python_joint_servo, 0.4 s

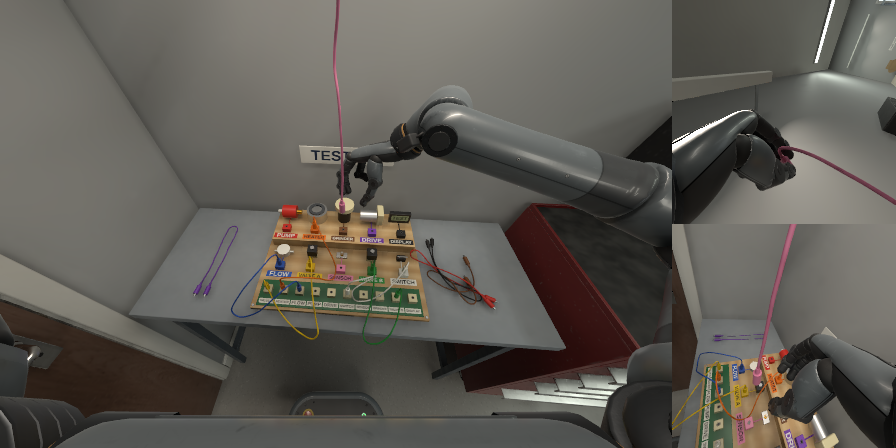R joints 64 69 -50 123 96 -57 26, 506 -42 312, -23 23 -94, 70 72 0, 37, tips 16 20 124, 26 73 124, 6 73 125, -13 40 66. L joints 91 66 -34 109 92 -32 -2, 523 -14 772, 65 -63 -42, 9 61 -78, 4, tips 17 -34 124, 24 -56 125, 6 -54 125, -14 -43 56. Torso joints 748. Base. Head 0 49. Camera 129 0 640, 66 0 -75, 0 -100 0
right.servo_j([1.112, 1.210, -0.868, 2.146, 1.677, -1.003, 0.462])
right.gripper.move(0.037)
right.move_thumb(0.016, 0.020, 0.124)
right.move_index(0.026, 0.073, 0.124)
right.move_middle(0.006, 0.073, 0.125)
right.move_ring(-0.013, 0.040, 0.066)
left.servo_j([1.596, 1.158, -0.588, 1.895, 1.607, -0.553, -0.033])
left.gripper.move(0.004)
left.move_thumb(0.017, -0.034, 0.124)
left.move_index(0.024, -0.056, 0.125)
left.move_middle(0.006, -0.054, 0.125)
left.move_ring(-0.014, -0.043, 0.056)
torso.move(0.748)
base.move(0.000, 0.000, 0.000)
head.move(0.000, 0.848)

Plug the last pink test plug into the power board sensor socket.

right.servo_j([1.120, 1.206, -0.875, 2.159, 1.658, -1.006, 0.483])
right.move_index(0.026, 0.074, 0.125)
left.servo_j([1.595, 1.159, -0.587, 1.896, 1.608, -0.554, -0.033])
left.gripper.move(0.000)
left.move_thumb(0.018, -0.046, 0.120)
left.move_index(0.024, -0.050, 0.123)
left.move_middle(0.006, -0.048, 0.122)
left.move_ring(-0.013, -0.042, 0.056)
